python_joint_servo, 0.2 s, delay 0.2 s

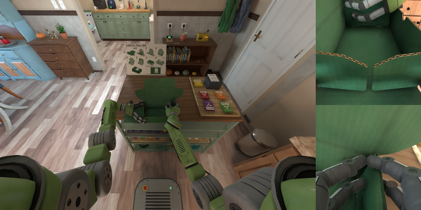R joints -20 -34 68 62 -32 -44 125, 627 -112 963, 92 -12 -37, 3 -92 38, 0, tips 18 -9 145, 18 5 143, -18 15 147, -18 -11 145. L joints 15 20 35 26 113 -125 30, 576 91 933, 1 -95 -31, -100 -1 0, 126, tips 19 81 140, 18 -79 141, -18 -79 142, -18 81 141. Torso joints 736. Base. Head 0 50. Camera 106 2 1578, 64 0 -77, 0 -100 0
right.servo_j([-0.348, -0.595, 1.180, 1.081, -0.563, -0.772, 2.183])
right.gripper.move(0.000)
right.move_thumb(0.018, -0.009, 0.145)
right.move_index(0.018, 0.005, 0.143)
right.move_middle(-0.018, 0.015, 0.147)
right.move_ring(-0.018, -0.011, 0.145)
left.servo_j([0.259, 0.353, 0.607, 0.447, 1.974, -2.181, 0.531])
left.gripper.move(0.126)
left.move_thumb(0.019, 0.081, 0.140)
left.move_index(0.018, -0.079, 0.141)
left.move_middle(-0.018, -0.079, 0.142)
left.move_ring(-0.018, 0.081, 0.141)
torso.move(0.736)
base.move(0.000, 0.000, 0.000)
head.move(0.001, 0.874)

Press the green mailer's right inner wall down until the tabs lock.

right.servo_j([-0.338, -0.586, 1.167, 1.058, -0.549, -0.765, 2.180])
right.move_thumb(0.018, 0.003, 0.139)
right.move_index(0.018, -0.010, 0.136)
right.move_middle(-0.018, -0.009, 0.136)
right.move_ring(-0.018, 0.005, 0.138)
left.servo_j([0.259, 0.367, 0.596, 0.438, 1.978, -2.185, 0.525])
left.move_thumb(0.018, 0.063, 0.146)
left.move_index(0.018, -0.049, 0.149)
left.move_middle(-0.018, -0.014, 0.146)
left.move_ring(-0.018, 0.014, 0.146)
head.move(0.003, 0.874)
